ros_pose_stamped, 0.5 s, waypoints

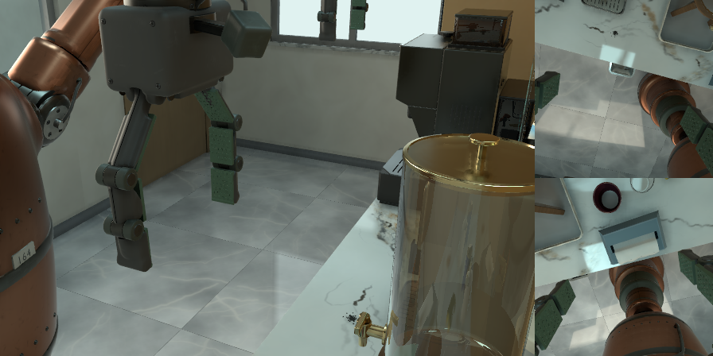R 512 -24 514, 2 0 -100, 0 -100 0, 123. L 450 544 597, 0 0 -100, 0 -100 0, 138. Camera 770 -382 735, -41 83 -38, 89 45 0
right_pose: {position: {x: 0.5118, y: -0.0236, z: 0.5137}, orientation: {x: -1.000, y: 0.000, z: -0.010, w: 0.001}}
right_gripper: {position: 0.1229}
left_pose: {position: {x: 0.4499, y: 0.5444, z: 0.5974}, orientation: {x: -1.000, y: 0.000, z: 0.000, w: 0.000}}
left_gripper: {position: 0.1380}

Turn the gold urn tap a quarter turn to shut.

right_pose: {position: {x: 0.5378, y: 0.0735, z: 0.4411}, orientation: {x: -0.996, y: -0.005, z: -0.091, w: 0.000}}
right_gripper: {position: 0.0559}
left_pose: {position: {x: 0.4494, y: 0.5451, z: 0.5976}, orientation: {x: -1.000, y: 0.000, z: 0.000, w: 0.000}}
